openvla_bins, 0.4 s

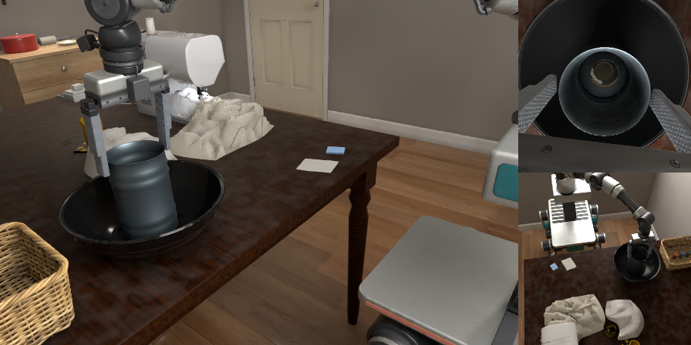R -233 -33 763, -5 85 52, 63 -38 67, 128. Camera 472, -6 -89 -45

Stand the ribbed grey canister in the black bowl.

149 90 105 128 128 128 254
